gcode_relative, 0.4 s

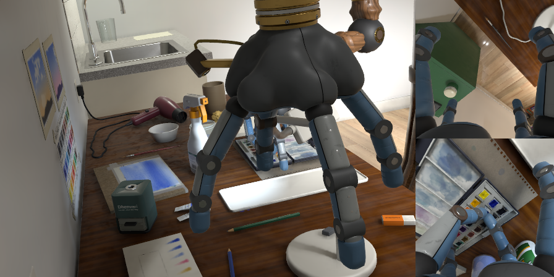R 468 -67 37, 0 0 -100, 100 -3 0, 0, tips 0 -7 177, 116 0 177, 0 9 177, -125 0 174. L 680 661 288, 0 0 -100, 0 -100 0, 195, tips 0 110 179, 110 0 179, 0 -110 179, -110 0 179. Base. Camera 848 1082 526, -17 -93 -34, -97 22 -12

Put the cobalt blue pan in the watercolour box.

T1 G91 G1 X0.8 Y-1.1 Z-1.0
